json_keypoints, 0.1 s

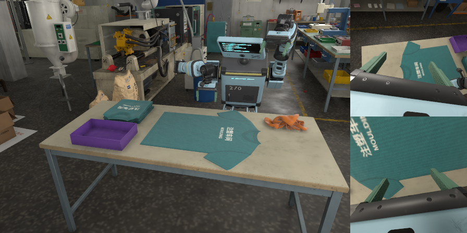R 530 -229 165, 0 0 -100, 0 -100 0, 110. L 690 136 519, 66 -27 -70, -39 -92 0, 110. Base. Camera 2108 -7 788, -87 -25 -43, -26 97 -3
{"right": {"points": [529.7, -229.4, 284.9, 529.9, -164.2, 165.0, 529.9, -294.2, 164.8]}, "left": {"points": [611.3, 168.8, 603.9, 664.9, 76.3, 519.1, 715.2, 196.2, 519.7]}, "base": [0.0, 0.0, 0.000]}

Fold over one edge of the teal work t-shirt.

{"right": {"points": [530.2, -227.9, 284.9, 530.4, -162.9, 164.9, 530.3, -292.9, 164.9]}, "left": {"points": [612.0, 170.8, 603.2, 665.5, 78.1, 518.5, 715.8, 198.0, 518.9]}, "base": [1.7, -31.5, -0.002]}
